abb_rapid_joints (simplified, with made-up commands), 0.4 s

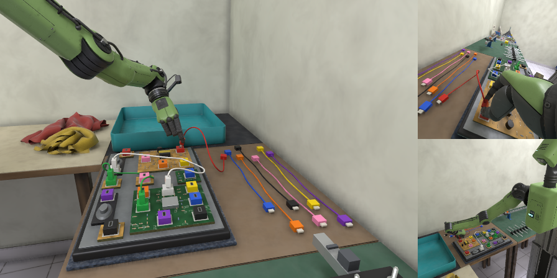R joints 27 36 44 -105 160, 352 -583 83, -1 -35 -94, -100 -1 1, 7, tips 14 32 124, 16 62 125, 7 45 63, -10 43 56. Torso joints 812. Base. Camera -485 -531 359, 93 -16 -32, -17 -99 -1
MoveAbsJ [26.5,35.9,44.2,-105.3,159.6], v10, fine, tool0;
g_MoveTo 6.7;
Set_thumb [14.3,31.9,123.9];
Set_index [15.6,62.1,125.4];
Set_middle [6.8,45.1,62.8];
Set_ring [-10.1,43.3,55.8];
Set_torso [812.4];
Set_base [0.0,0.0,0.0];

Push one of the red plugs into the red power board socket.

MoveAbsJ [27.0,35.7,42.5,-103.9,159.7], v20, fine, tool0;
g_MoveTo 0.0;
Set_thumb [15.5,40.4,121.5];
Set_index [16.9,53.7,122.9];
Set_middle [6.8,45.2,62.8];
Set_ring [-10.1,43.4,55.8];
Set_base [0.2,0.0,0.0];
